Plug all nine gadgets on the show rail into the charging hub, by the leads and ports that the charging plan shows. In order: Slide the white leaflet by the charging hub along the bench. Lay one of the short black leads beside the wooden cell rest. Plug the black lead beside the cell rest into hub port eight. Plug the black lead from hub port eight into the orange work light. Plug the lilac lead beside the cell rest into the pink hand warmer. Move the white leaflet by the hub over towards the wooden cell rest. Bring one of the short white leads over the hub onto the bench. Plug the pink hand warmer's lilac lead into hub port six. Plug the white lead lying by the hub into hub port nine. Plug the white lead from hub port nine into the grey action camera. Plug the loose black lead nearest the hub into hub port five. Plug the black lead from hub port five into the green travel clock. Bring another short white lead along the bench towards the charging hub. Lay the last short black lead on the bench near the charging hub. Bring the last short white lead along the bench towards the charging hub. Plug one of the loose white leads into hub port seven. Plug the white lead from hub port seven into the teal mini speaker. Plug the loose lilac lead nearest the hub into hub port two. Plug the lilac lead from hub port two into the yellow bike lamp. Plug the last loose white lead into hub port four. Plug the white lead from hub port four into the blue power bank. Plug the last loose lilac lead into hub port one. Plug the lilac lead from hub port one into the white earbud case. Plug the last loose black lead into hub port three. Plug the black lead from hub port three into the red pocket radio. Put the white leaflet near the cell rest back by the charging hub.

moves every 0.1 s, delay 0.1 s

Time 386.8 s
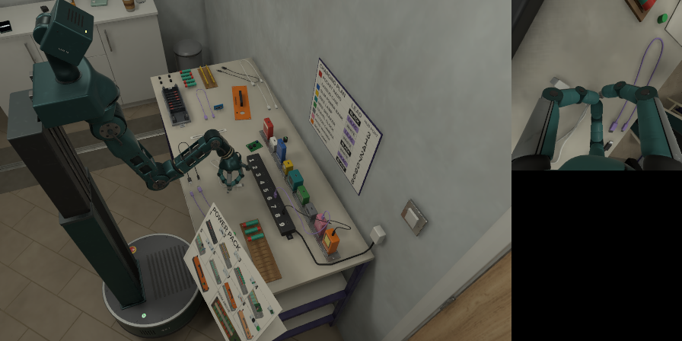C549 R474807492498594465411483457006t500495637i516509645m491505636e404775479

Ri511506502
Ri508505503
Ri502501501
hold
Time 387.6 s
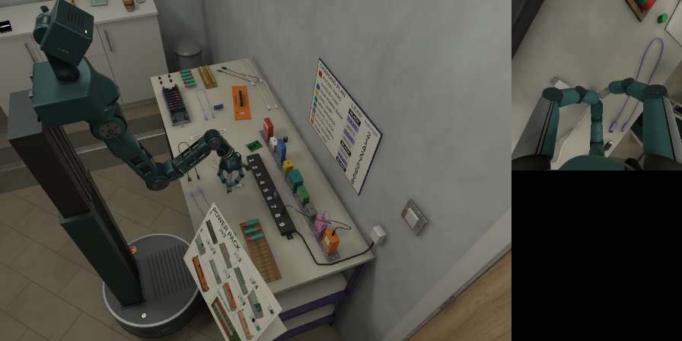C549 R474807492498594465411483457013t500495637i525514646m491505636e404775479

Ri493496502
hold
Ri493496502
Ri493496502
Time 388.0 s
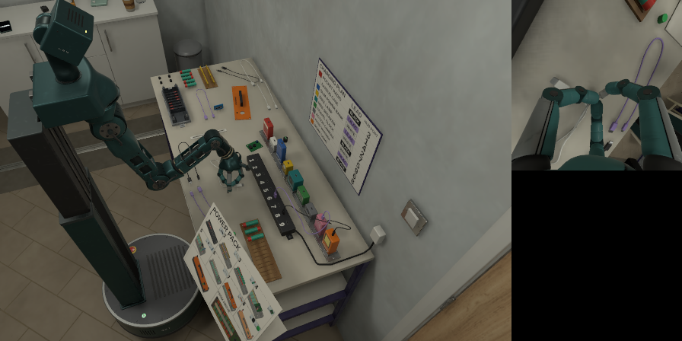C549 R474807492498594465411483457009t500495637i520512648m491505636e404775479

Ri493496501
Ri492496501
hold
hold
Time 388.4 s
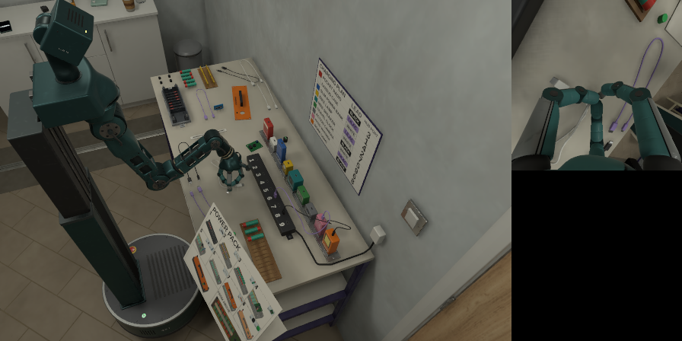C549 R474807492498594465411483457005t500495637i514508650m491505636e404775479

Ri492496500
hold
Ri492496500
Ri493496500
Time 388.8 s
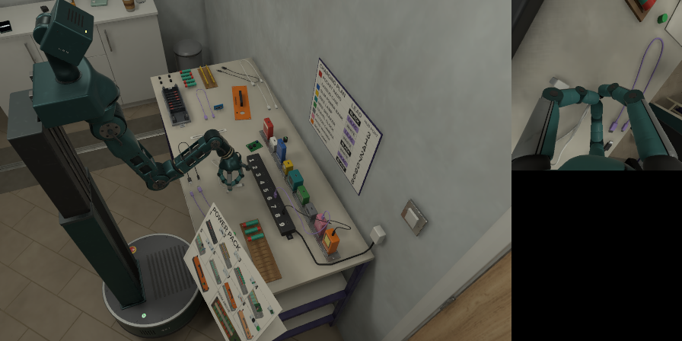C549 R474807492498594465411483457001t500495637i510506652m491505636e404775479

Ri495497500
Ri498499499
Rt500504496i505503500m508496494
Rt500499500i508504500m501500500
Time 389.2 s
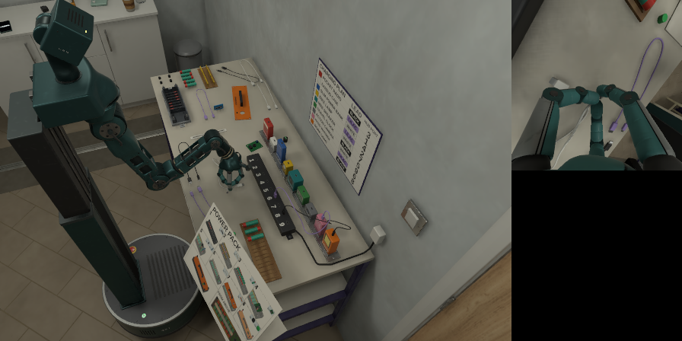C549 R474807492498594465411483457000t500495636i508504653m491505636e404775479

Rt500500501i508504500
Rt500501500i508504500
Rt500501500i508504499
Ri510506500
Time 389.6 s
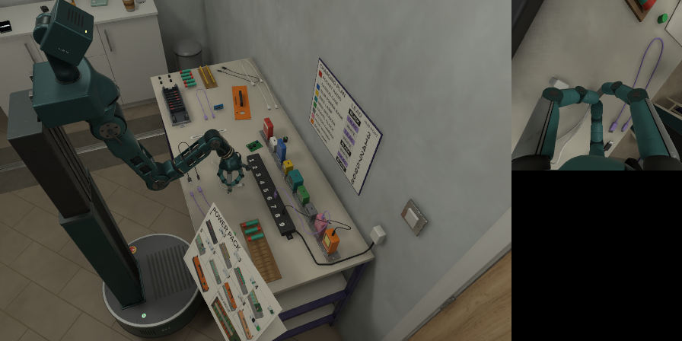C549 R474807492498594465411483457007t500495637i516509653m490506637e404775479

Ri512507501
Ri513508502
Ri514508501
Ri512507500
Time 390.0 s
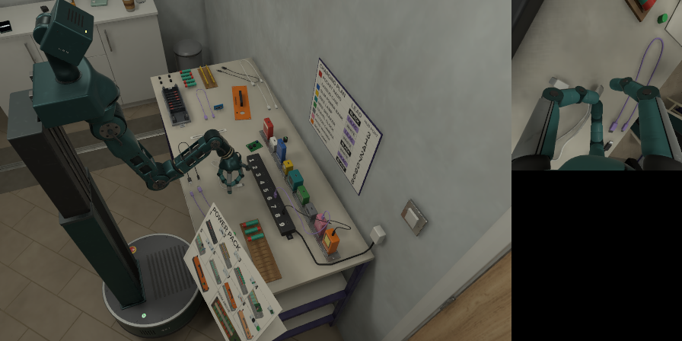C549 R474807492498594465411483457017t500495637i530517654m490506637e404775479

hold
hold
Ri501501500
hold
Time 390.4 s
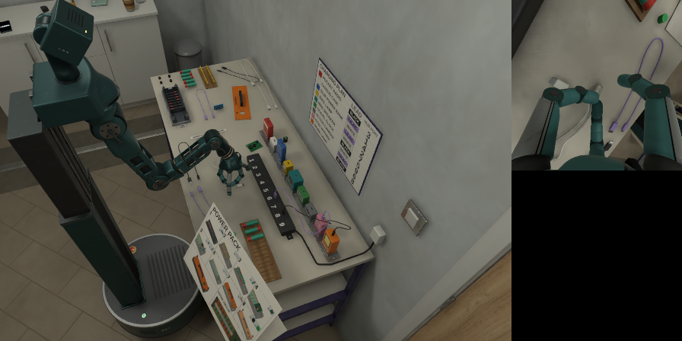C549 R474807492498594465411483457025t500495637i539523654m490506637e404775479

hold
hold
hold
hold
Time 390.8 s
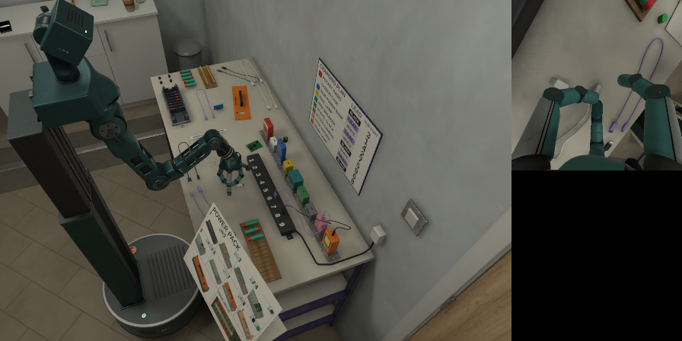C549 R474807492498594465411483457025t500495637i539523654m490506637e404775479

hold
hold
R501490499499498498500
R501481497496495496500
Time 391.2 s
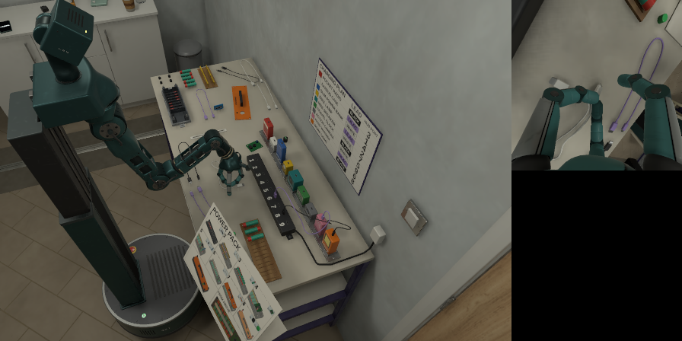C549 R474807492499594465411483457025t500495637i539523654m490506637e404775479

R496478491491490492500
R491483485486485489500
R487496483485483489500
R486508483486484492500
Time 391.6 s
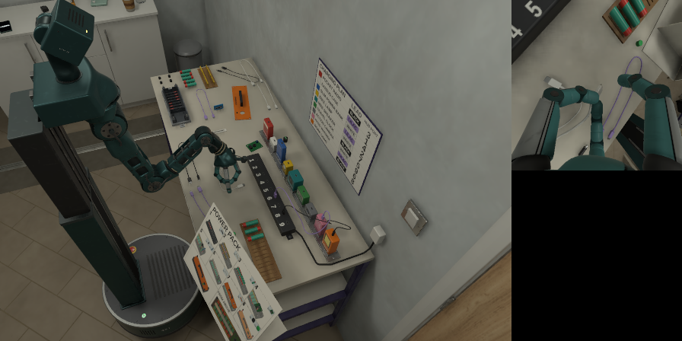C549 R473799487517587453418486445025t500495637i539523654m490506637e399776477

R488515486489488495500
R491517491493491498500
R495519496
R498520499499498500500
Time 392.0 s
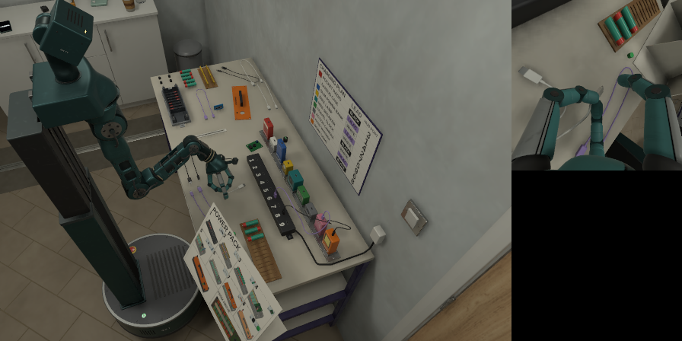C549 R469804482530578446427483434025t500495637i539523654m490506637e386778470

R499516500
R499512500i500500499
R499509503i501500499
R499507505
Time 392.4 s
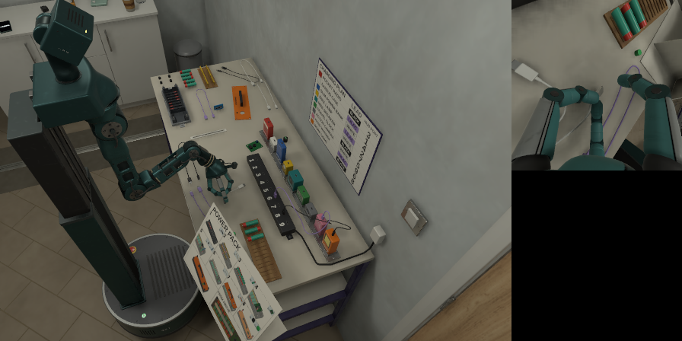C549 R469811482531578446427483434025t500495637i539523654m490506637e383778468

R499504504
hold
hold
hold
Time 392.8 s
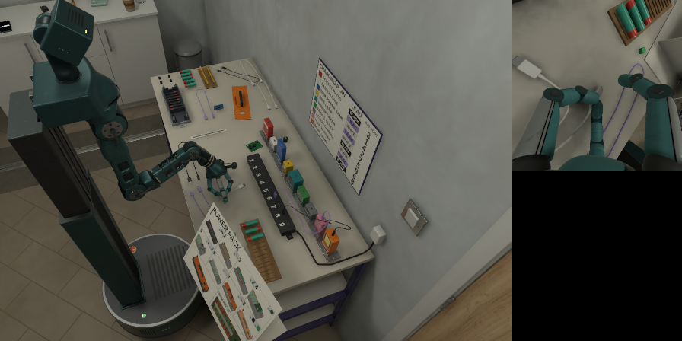C549 R468812483531578446427483434025t500495637i540523653m490506637e383778468

hold
Rt500481499i482489487m489506500
Rt500477498m487507499
Rt500482498i484491486
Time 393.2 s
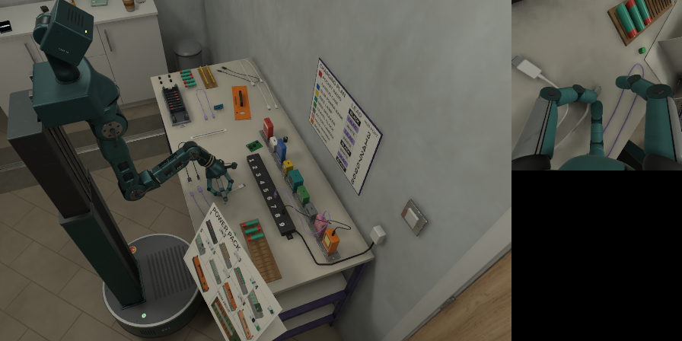C549 R468812483531578446427483434027t500485637i530518648m486508636e383778468

Rt500496500i493496492m497502500
Rt500503501
hold
hold
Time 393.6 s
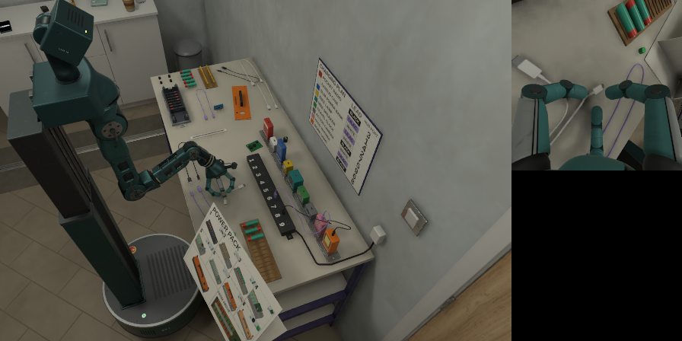C549 R468812483531578446427483434030t500476637i520511637m480512636e383778468

Rt500501500
R500499501
R500498502
R499496503
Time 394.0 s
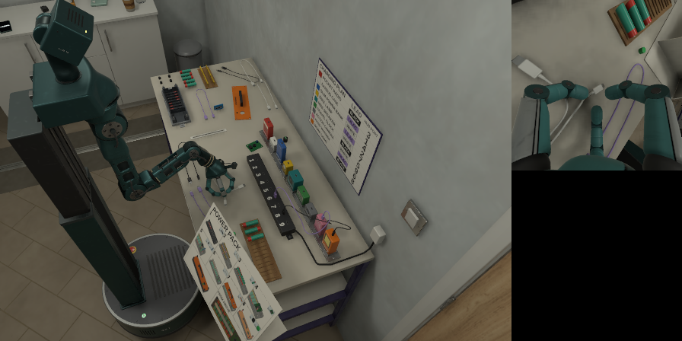C549 R468812483531578446427483434029t500478637i519511636m480511636e383778468

R497493505
R495487509
R492481513
R493483512
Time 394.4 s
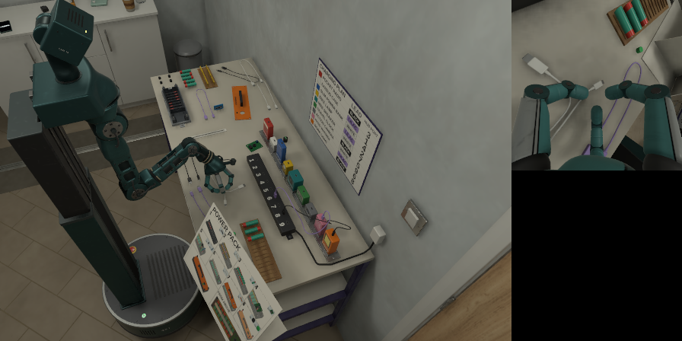C549 R467808486531578446427483434029t500478637i519511636m480511636e384778469

R496491507
hold
hold
hold
R500498499
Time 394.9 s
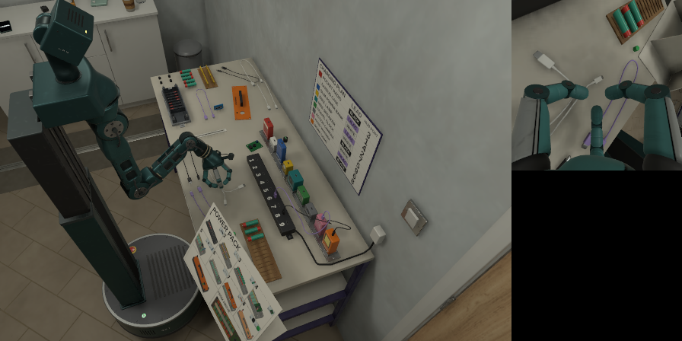C549 R465804489531578446427483434029t500478637i519511636m480511636e385778470

R500492500e501493500
R500485500e501484500
R500478500e501478501
R500473500e502478501
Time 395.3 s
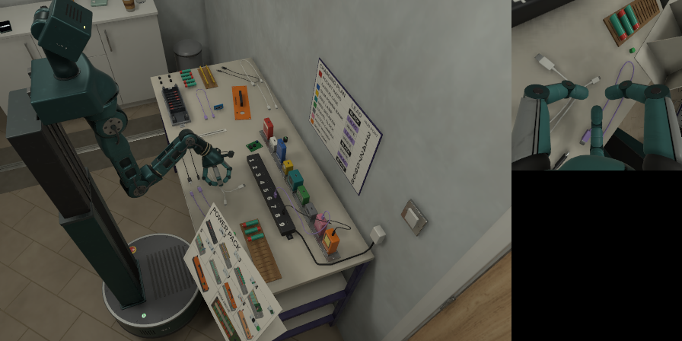C549 R465800489531578446427483434029t500478637i519511636m480511636e385775470

R500475500e502478501
R500477500e501478501
R500480500e500478500
R500479500e500478500
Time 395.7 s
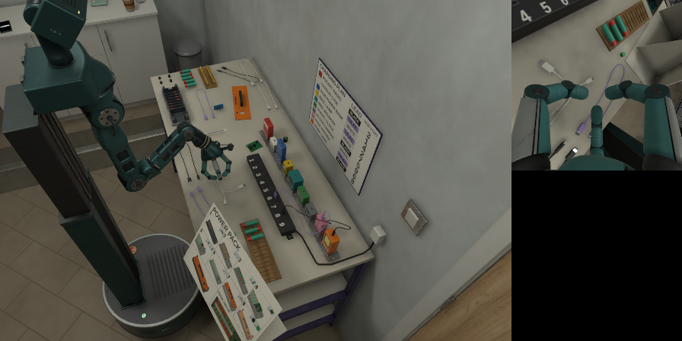C549 R465789489531578446427483434029t500478637i519511636m480511636e386766470

R500478500e500478500
R500477500e500478500
R500480500e500478500
R500485500e498479499
